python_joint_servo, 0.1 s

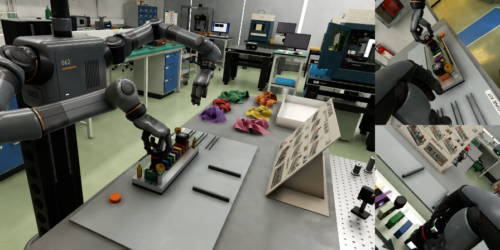R joints 49 60 -59 134 38 -76 68, 501 -65 122, 0 2 -100, 96 26 1, 29, tips 17 23 123, 26 70 124, 6 67 124, -14 43 56. L joints 79 106 -78 115 139 -64 -64, 466 318 190, 0 0 -100, -18 98 0, 38, tips 17 -19 123, 26 -74 124, 6 -74 125, -13 -40 67. Torso joints 655. Base. Camera 887 -692 545, -38 83 -40, 89 44 7
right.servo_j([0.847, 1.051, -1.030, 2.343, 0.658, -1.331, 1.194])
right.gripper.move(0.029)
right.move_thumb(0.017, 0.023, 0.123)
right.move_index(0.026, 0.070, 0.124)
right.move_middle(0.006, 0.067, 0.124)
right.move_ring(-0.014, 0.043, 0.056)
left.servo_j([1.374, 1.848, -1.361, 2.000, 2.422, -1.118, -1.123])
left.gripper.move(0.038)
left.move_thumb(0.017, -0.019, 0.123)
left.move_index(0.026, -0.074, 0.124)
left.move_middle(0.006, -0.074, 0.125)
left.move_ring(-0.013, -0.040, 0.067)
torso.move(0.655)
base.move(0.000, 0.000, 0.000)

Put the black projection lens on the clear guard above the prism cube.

right.servo_j([0.907, 0.876, -1.090, 2.293, 0.562, -1.729, 1.641])
right.gripper.move(0.014)
right.move_thumb(0.020, 0.048, 0.116)
right.move_index(0.025, 0.058, 0.121)
right.move_middle(0.006, 0.053, 0.119)
right.move_ring(-0.013, 0.042, 0.057)
left.servo_j([1.376, 1.848, -1.359, 1.997, 2.424, -1.123, -1.121])
torso.move(0.653)
